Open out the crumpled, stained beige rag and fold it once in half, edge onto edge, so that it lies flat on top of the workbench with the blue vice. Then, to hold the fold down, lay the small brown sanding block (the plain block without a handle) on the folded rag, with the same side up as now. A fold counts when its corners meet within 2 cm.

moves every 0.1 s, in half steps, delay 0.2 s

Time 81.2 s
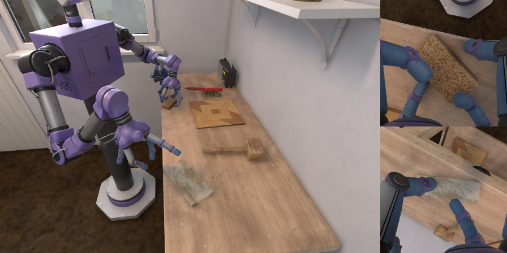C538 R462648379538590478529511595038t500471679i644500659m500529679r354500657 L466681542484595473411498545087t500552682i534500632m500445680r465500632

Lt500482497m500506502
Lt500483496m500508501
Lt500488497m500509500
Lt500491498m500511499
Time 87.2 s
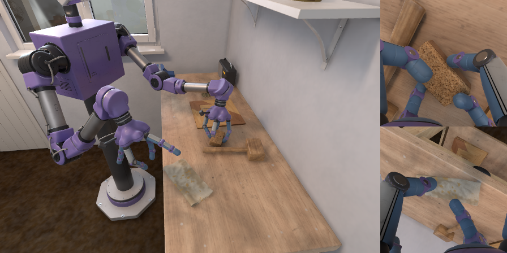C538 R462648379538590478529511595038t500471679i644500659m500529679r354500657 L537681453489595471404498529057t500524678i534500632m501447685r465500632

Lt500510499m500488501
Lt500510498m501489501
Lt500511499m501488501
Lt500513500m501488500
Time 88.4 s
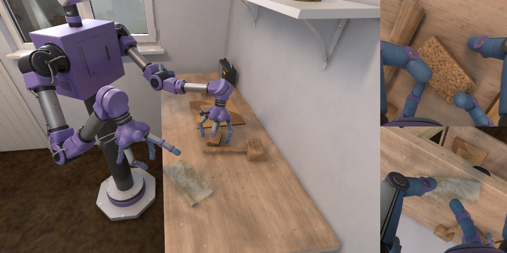C538 R462648379538590478529511595038t500471679i644500659m500529679r354500657 L537681453489595471404498529113t500565679i534500632m499431684r465500633

Lm501512500
Rt500501500i502500498r501500501 Lm503511500
Rt500511499i489501509m500500502r507500507 Lm503510500
Rt500529496i456502526m500499504r550502529 Lm502505500
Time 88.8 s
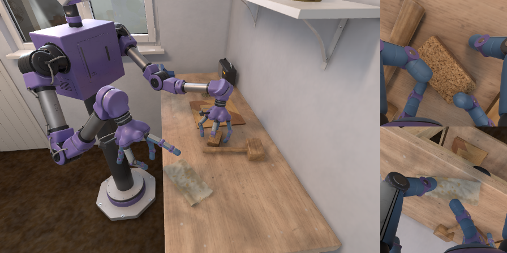C538 R462648379538590478529511595038t500471679i644500659m500529679r354500657 L537681453489595471404498529104t500566679i534500632m501442684r465500633

Rt500543489i421504531m500501509r586503534 Lm500498500
Rt500547481i412504523m500503508r599503525 Lm498489500
Ri433503509m500500505r570502509 Lm496488500
Ri462502500m500495500 Lm495487500
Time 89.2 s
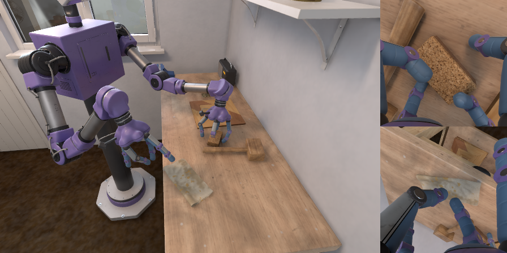C538 R462648379538590478529511595000t500519667i566504692m500532688r439503692 L537681453489595471404498529104t500566679i534500632m502442684r465500633

Rt500502498m500498500r517500498 Lm494486500
Rt500499501i485500495m500496497r512500495 Lm495489500
Rt500489508i484497482m500494483r512498481 Lm497495501
Rt500484511i486496458m500495461r508497459 Lm501503501
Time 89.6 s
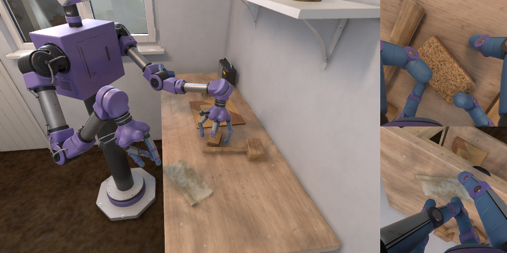C538 R462648379538590478529511595000t500524663i539505690m500532689r465503690 L537681453489595471404498529115t500566679i534500632m498431684r465500633

Rt500478514i502496448m500505449r495497449 Lm504510501
Rt500481512i510497463m500504456r488498461 Lm506512500
Rm501499471 Lm507515499
Rt500494503i506499497m500504492 Lm505515498
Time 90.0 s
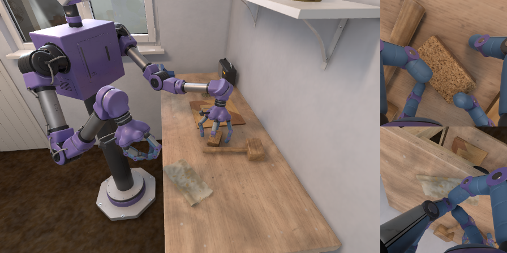C538 R462648379538590478529511595008t500504677i530500637m500531637r469500636 L537681453489595471404498529108t500566679i534500632m502438685r465500633

Ri503500496m500502497r498500497 Lm501510498
Rt500490504i502500496m500494502 Lm497499498
Rt500488504m500494502 Lt500498499m495494498
Rt500488504 Lt500499499
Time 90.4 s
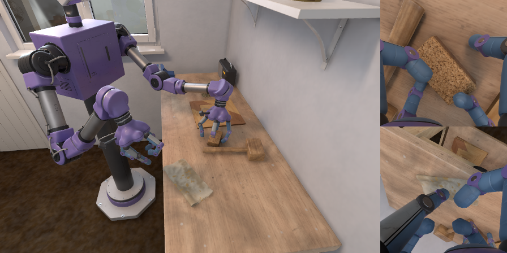C538 R462648379538590478529511595015t500499679i533500633m500533633r466500632 L537681453489595471404498529097t500566679i534500632m505449683r465500633

Rt500488504m500498503 Lm497494498
Rt500488503m500500504 Lm499494498
Rt500488503m500500504 Lm499494498
Rt500488502m500501504 Lm500494498
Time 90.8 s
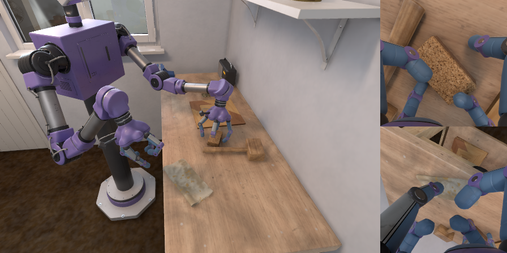C538 R462648379538590478529511595026t500483685i534500632m500528637r466500632 L537681453489595471404498529103t500565679i534500632m500442681r465500633

Rt500488502m500501504
Rt500488502m500501504
Rt500488501m500501504
Rt500488501m500501504 Lm500499500
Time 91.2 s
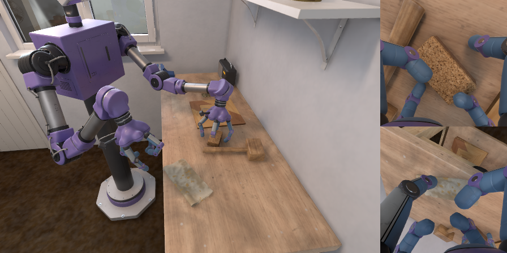C538 R462648379538590478529511595042t500468687i534500632m500529642r466500632 L537681453489595471404498529109t500565679i534500632m500436679r465500633

Rt500488500m500501504
Rt500488500m500502504
R500500502t500488499m500502504 L500496500
R509502509504506497500t500488499m500502504 L502482502
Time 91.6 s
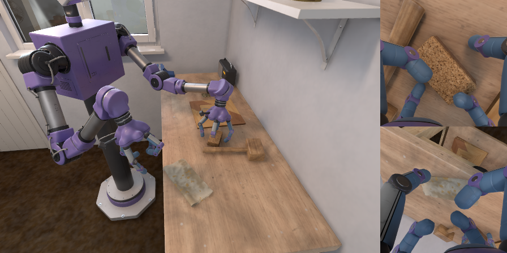C538 R462648379538590478529511595058t500453688i534500632m500530647r466500632 L537681453489595471404498529109t500565679i534500632m500436679r465500633

R519504517507512495500t500488499m500502504 L505464505
R530504528511518492500t500488498m500502504 L506444513
R538504537513522492500t500488498m500502504 L506434525
R545506544517526491500t500488497m500502504 L512436555501500496500
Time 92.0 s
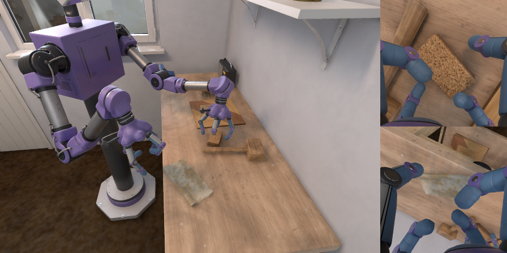C538 R466648383539590480536505593075t500438687i534500632m500533652r466500632 L538674455489595471404498529110t500565679i534500632m500436679r465500633

R549508547519530493500t500493497m500502504 L516450581501500490500
R549506547522530497500t500498498m500502504 L514466581501500490500
R549506547522528499500t500503498m500502504 L512478567501500494500
R551506543522528499500t500506498m500503504 L511482559503498493500
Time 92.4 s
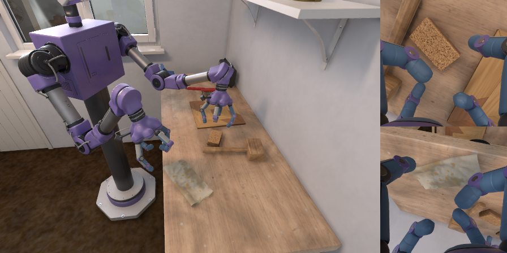C538 R476650393539591485555490583088t500428683i534500632m500535657r466500632 L541663469495596471404504529110t500565679i534500632m500435679r465500633

R549506545522530499500t500506498m500503504 L511480559501498494500
R547506546522530499500t500506498m500503504 L511480559501500494500
R549506545520528499500t500506498m500503504 L512480557501500494500
R549506545521528503500t500506498m500503504 L510482555501500494500
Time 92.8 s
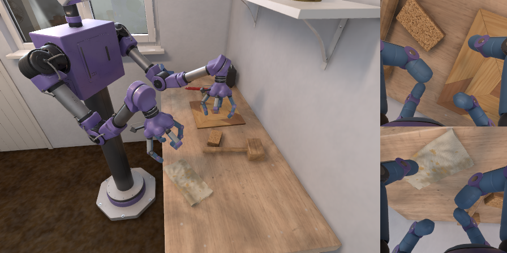C538 R486651402537592492571477566084t500435681i534500632m500539662r466500632 L543658481501596472404509528110t500565679i534500632m500435679r465500633

R547506544521528507500t500506497m500503504 L511480561501498494500
R547506544522528509500t500505498m500504504 L514474579503498492500
R547506544521528507500m500504503 L518468594503498490500
R549506543519530507500m500504503 L517470588501500490500
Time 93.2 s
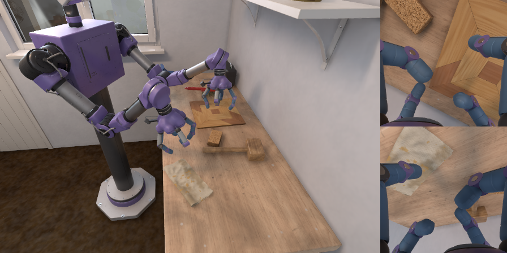C538 R496653412532595499585472545081t500442678i534500632m500543667r466500632 L546654495507596473405514527110t500565679i534500632m500435679r465500633

R547506542520530509500m500504503 L514476569501500492500
R547506542518528514500m500503503 L507486537
R544504540518526515500m500503503
R546504540516526516500m500504503
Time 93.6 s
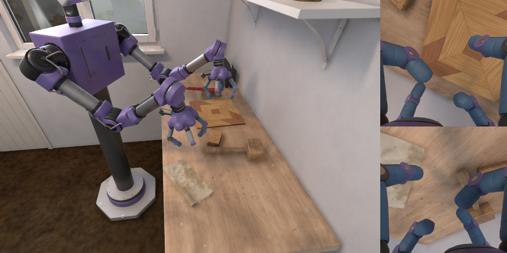C538 R506655422525597507594475522084t500444678i534500632m500548671r466500632 L549648510513596473406520527110t500565679i534500632m500435679r465500633

R546506540516528516500m500504503
R547506544516530514500t500499500m500504503
R547506546516530512500t500497501m500504503
R549506545514532512500t500497501m500504503 L500500500
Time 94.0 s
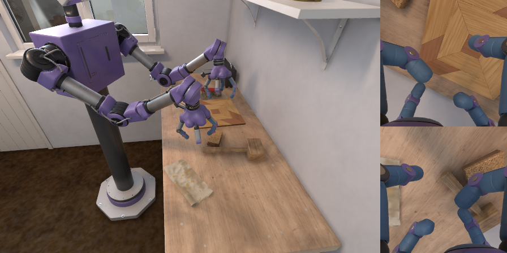C538 R516656431514598515599486499089t500444678i534500632m500552674r466500632 L549648510512596474406520527110t500565679i534500632m500435679r465500633

R551508545514532510500m500504503
R551510545514532510500m500504502
R549514543514530510500m500504502
R547528542513520506500
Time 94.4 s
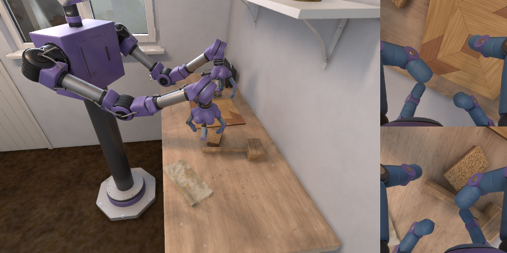C538 R526658441509597522597497474097t500441679i534500632m500557678r466500632 L549648510512596474406520527110t500565679i534500632m500435679r465500633

R544544540510508501500
R540554537510500497500
R535550531509498495500
R523532517505500495500
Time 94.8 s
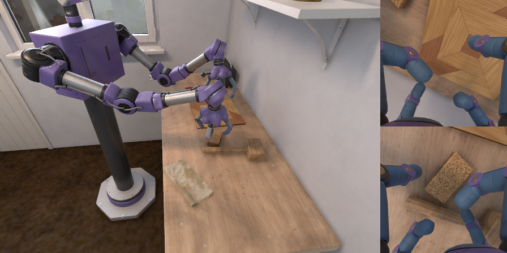C538 R536666450507596529594503466100t500441679i534500632m500560679r466500632 L549648510512596474406520527110t500565679i534500632m500435679r465500633

hold
hold
hold
R501508504490496501500
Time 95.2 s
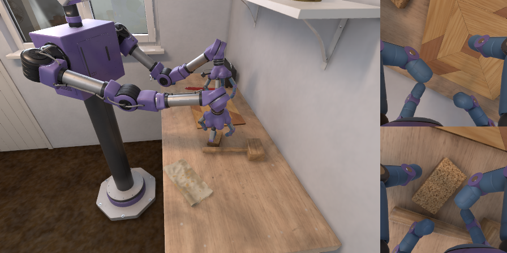C538 R538670452508595531594503466100t500441679i534500632m500560679r466500632 L549648510512596474406520527110t500565679i534500632m500435679r465500633

R497516507482492505500
R497520508482492505500
R498522500488496504500
R500524500
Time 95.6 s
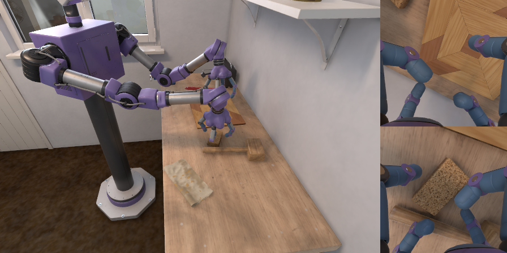C538 R538673453505597522595502470100t500441679i534500632m500560679r466500632 L549648510512596474406520527110t500565679i534500632m500435679r465500633

R500528500
R500530500
R500526500
R500516500
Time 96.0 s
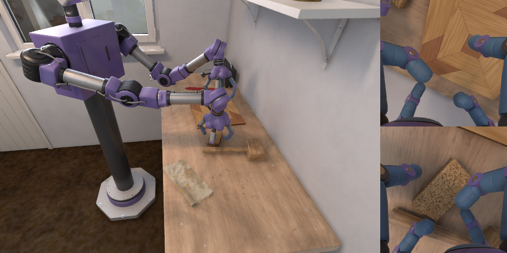C538 R538679453504598521595502470100t500441679i534500632m500560679r466500632 L549648510512596474406520527110t500565679i534500632m500435679r465500633

hold
hold
hold
Rt500509503m500494502
Rt500508504
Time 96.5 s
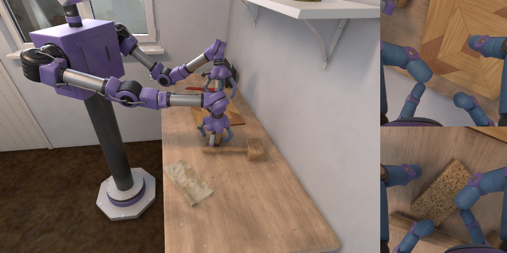C538 R538681453504598521595502470100t500441679i534500632m500560679r466500632 L549648510512596474406520527110t500565679i534500632m500435679r465500633

Rt500508504m500494502
Rt500512501m500494502
Rt500515499m500494502
Rt500517498m500493501
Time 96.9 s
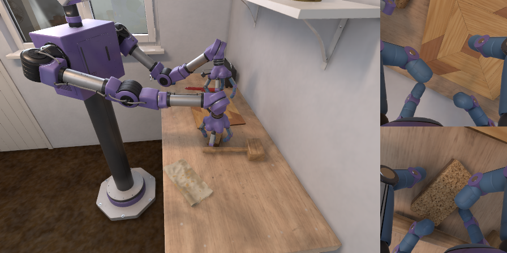C538 R538681453504598521595502470083t500451683i534500632m500554682r466500632 L549648510512596474406520527110t500565679i534500632m500435679r465500633

Rt500517497m500491500
Rt500513497m500490499
Rt500509498m500490499
Rt500512496
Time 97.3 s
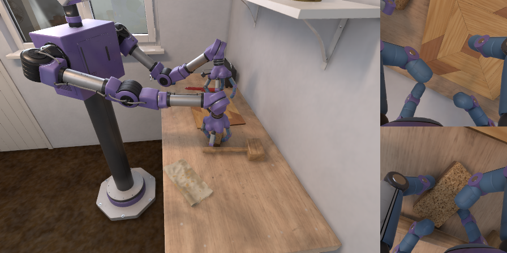C538 R538681453504598521595502470058t500470681i534500632m500547683r466500632 L549648510512596474406520527110t500565679i534500632m500435679r465500633

Rt500517493m501489498
Rt500521491
R500500500502500500500t500520491
R500486500510500497500
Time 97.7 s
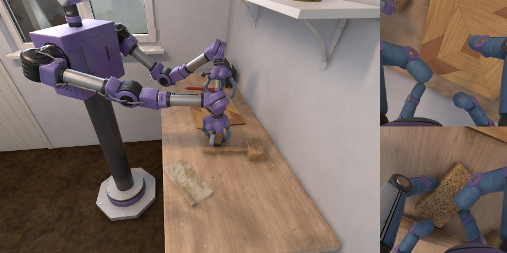C538 R538681453504598520595502470056t500475680i534500632m501551684r466500632 L549648510512596474406520527110t500565679i534500632m500435679r465500633

R500470498517500493500t500512493
R500456498511500494500
R497450496500500500500
R495450491492496503500
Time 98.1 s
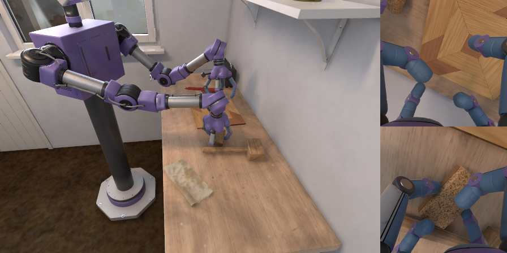C538 R538675453508596528595501470056t500480678i534500632m501555685r466500632 L549648510512596474406520527110t500565679i534500632m500435679r465500633

R488456475490492503500
R475464453491486505500
R462470433493478505500
R458474423496474501500
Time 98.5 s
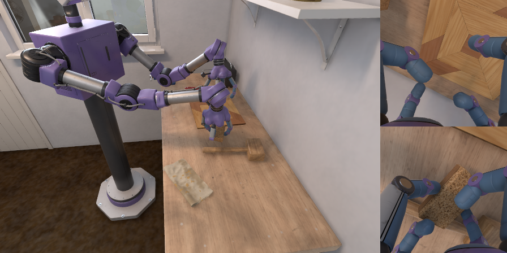C538 R535666447505597522597501476056t500480678i534500632m501555685r466500632 L549648510512596473406520527110t500565679i534500632m500435679r465500633

R458480421498474498500
R456490424497472496500
R459498425497468492500
R459502427497466490500
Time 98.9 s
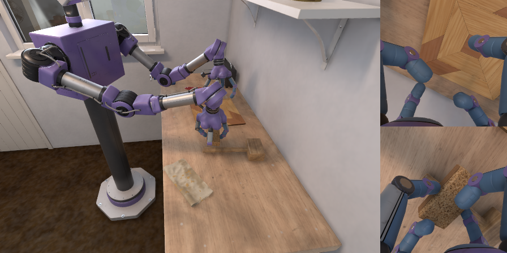C538 R526661431502598520600499495056t500480678i534500632m501555685r466500632 L549648510512596473406520527110t500565679i534500632m500435679r465500633

R459502425497466490500
R459502425495468491500
R461500427495468491500
R461500427495466491500
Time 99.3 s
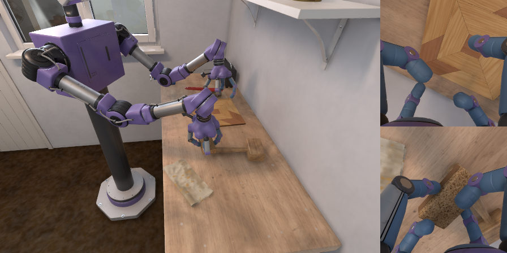C538 R517661415506598518598491520056t500480678i534500632m501555685r466500632 L549648510512596473406520527110t500565679i534500632m500435679r465500633

R461500427495468491500
R461502429495468491500
R462502431495470493500
R469510442496476499500
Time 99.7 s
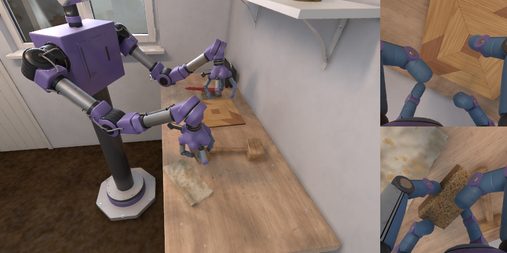C538 R509661400509598516589485543056t500480678i534500632m501555685r466500632 L549648510512596473406520527110t500565679i534500632m500435679r465500633

R477518455497484505500
R483532468497492510500
R488542473499496518500
R490548475502498524500
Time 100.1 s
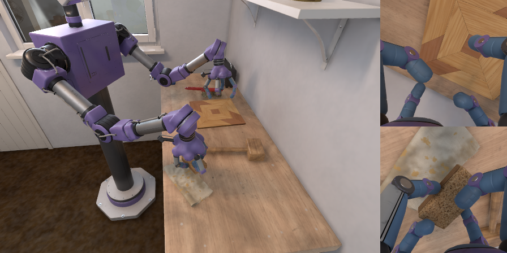C538 R503665389505599515583487555056t500480678i534500632m501555685r466500632 L549648510512596474406520527110t500565679i534500632m500435679r465500633

R493544479502500526500
R494536485501500520500
R497526492
R497520496498500502500
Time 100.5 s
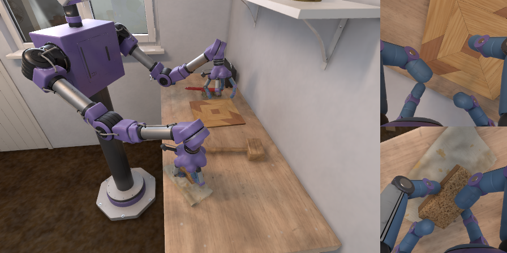C538 R501675385488598517583501556056t500480678i534500632m501555685r466500632 L549648510512596474406520527110t500565679i534500632m500435679r465500633

R498518498
R500516500
R500516500
hold
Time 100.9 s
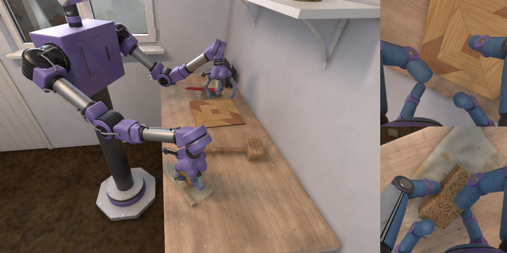C538 R501679384487598516583502556056t500480678i534500632m501555685r466500632 L549648510512596474406520527110t500565679i534500632m500435679r465500633

hold
hold
hold
Rt500491498m500513500
Rm500515501
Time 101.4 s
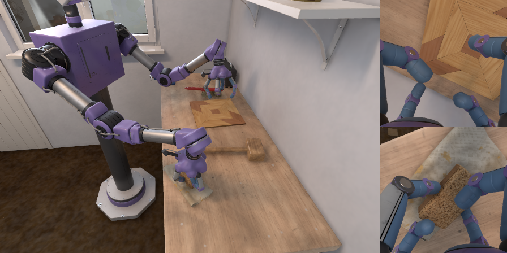C538 R501680384487598516583502556056t500480678i534500632m501555685r466500632 L549648510512596474406520527110t500565679i534500632m500435679r465500633

Rt500491499m500516501
Rt500489500m500509499
Rt500486501m499506498
R500500500t500485502m499506498
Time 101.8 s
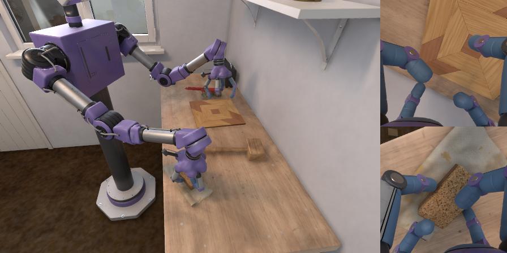C538 R500680384487598516583502556081t500469676i534500632m501570686r466500632 L549648510512596474406520527110t500565679i534500632m500435679r465500633

Rt500483502m499506497
Rt500483502m500506497
Rt500482501m500505497
Rt500480500m500502498
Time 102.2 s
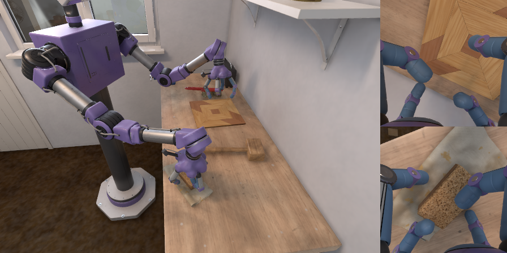C538 R500680384487598516583502556107t500449678i534500632m500576683r466500632 L549648510512596474406520527110t500565679i534500632m500435679r465500633

Rt500485500m500499498
Rm500497498
R500498500m500496498
R505488503500500498500m500496499
